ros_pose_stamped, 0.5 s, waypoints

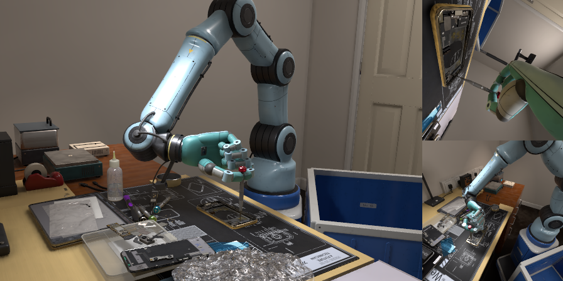R 274 511 112, -76 63 -16, -64 -77 3, 0, tips 21 45 127, 23 64 129, 8 53 75, -12 51 67, -26 49 61. Camera 180 1314 361, 21 -96 -21, -98 -21 2
pose: {position: {x: 0.2737, y: 0.5107, z: 0.1119}, orientation: {x: -0.713, y: 0.269, z: 0.613, w: 0.207}}
gripper: {position: 0.0000}
thumb: {thumb_x: 0.0213, thumb_y: 0.0453, thumb_z: 0.1271}
index: {index_x: 0.0226, index_y: 0.0641, index_z: 0.1294}
middle: {middle_x: 0.0078, middle_y: 0.0532, middle_z: 0.0747}
ring: {ring_x: -0.0117, ring_y: 0.0515, ring_z: 0.0666}
little: {little_x: -0.0259, little_y: 0.0494, little_z: 0.0606}

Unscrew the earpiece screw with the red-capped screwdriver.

pose: {position: {x: 0.2780, y: 0.5148, z: 0.1144}, orientation: {x: -0.617, y: 0.442, z: 0.540, w: 0.364}}
thumb: {thumb_x: 0.0242, thumb_y: 0.0589, thumb_z: 0.1196}
index: {index_x: 0.0252, index_y: 0.0501, index_z: 0.1204}
middle: {middle_x: 0.0078, middle_y: 0.0522, middle_z: 0.0761}
ring: {ring_x: -0.0118, ring_y: 0.0517, ring_z: 0.0662}
little: {little_x: -0.0250, little_y: 0.0485, little_z: 0.0610}
